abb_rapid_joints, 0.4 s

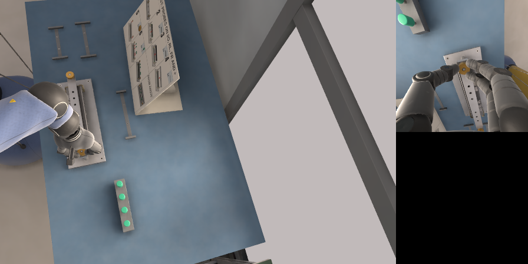R joints 127 58 -130 121 -74 12 -33, 632 -396 962, -1 0 -100, -100 -2 1, 13, tips 0 -17 176, 15 18 177, -15 19 177. Torso joints 650. Base. Camera 876 -682 2002, 13 36 -93, 99 6 16
MoveAbsJ [126.8,57.7,-129.8,120.9,-74.2,12.1,-33.0], vmax, fine, tool0;
g_MoveTo 13.3;
Set_thumb [0.0,-17.2,175.7];
Set_index [15.2,18.0,177.0];
Set_middle [-15.2,19.2,177.4];
Set_torso [649.9];
Set_base [0.0,0.0,0.0];

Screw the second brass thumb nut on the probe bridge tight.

MoveAbsJ [125.2,58.5,-127.4,121.1,-75.9,11.7,11.7], vmax, fine, tool0;
g_MoveTo 0.0;
Set_thumb [0.0,5.6,164.7];
Set_index [15.2,1.5,170.1];
Set_middle [-15.2,1.1,170.3];
Set_base [-0.1,0.0,0.0];
